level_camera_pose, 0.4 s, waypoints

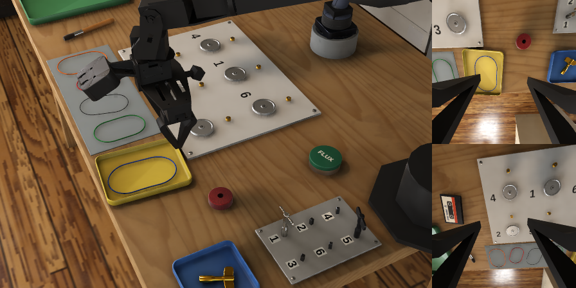R -64 560 1070, -2 100 3, 40 3 -92, 66. L -80 576 650, 2 100 -1, 36 -1 -93, 66. Camera 708, -1 68 73, 100 2 0
R484640517498600503540503408066 L480644412502600499536499407066

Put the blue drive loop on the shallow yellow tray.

done
